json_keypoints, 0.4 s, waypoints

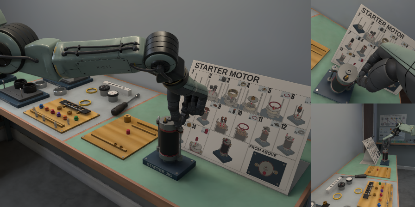R 743 89 164, -8 6 -99, 61 79 0, 0, tips 20 47 148, 22 66 149, 8 53 83, -13 49 73. Base. Camera 764 -689 580, -10 90 -42, 99 11 -1
{"arm": {"points": [752.4, 81.5, 283.2, 736.9, 81.1, 163.8, 749.1, 97.0, 163.8], "thumb": [19.7, 47.0, 148.1], "index": [22.4, 65.9, 149.2], "middle": [7.7, 53.0, 82.7], "ring": [-13.4, 49.5, 73.3]}, "base": [0.0, 0.0, 0.000]}

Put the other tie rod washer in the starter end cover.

{"arm": {"points": [758.7, 75.8, 282.8, 736.8, 79.8, 164.5, 749.1, 95.6, 164.4], "thumb": [19.4, 47.1, 147.8], "index": [22.5, 65.4, 149.0], "middle": [7.6, 53.0, 82.6], "ring": [-13.3, 49.5, 73.2]}, "base": [0.1, 0.0, -0.001]}
